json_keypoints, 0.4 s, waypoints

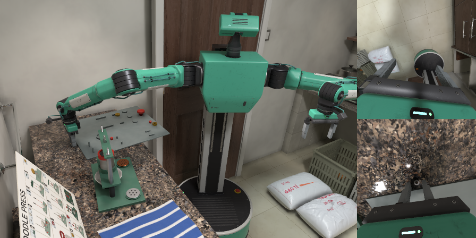R 227 -827 18, 0 0 -100, -88 -47 0, 30. L 448 316 188, 0 0 -100, 0 -100 0, 110. Base. Camera 1448 -392 814, -88 7 -47, 7 100 3
{"right": {"points": [226.9, -826.8, 137.6, 248.9, -815.3, 17.6, 204.5, -839.1, 17.7]}, "left": {"points": [448.4, 316.4, 308.3, 448.2, 251.4, 188.3, 448.0, 381.4, 188.4]}, "base": [0.0, 0.0, 0.000]}

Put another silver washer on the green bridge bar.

{"right": {"points": [226.8, -827.2, 130.1, 248.8, -815.8, 10.0, 204.4, -839.7, 10.2]}, "left": {"points": [448.3, 316.4, 308.4, 448.2, 251.3, 188.4, 448.0, 381.3, 188.4]}}
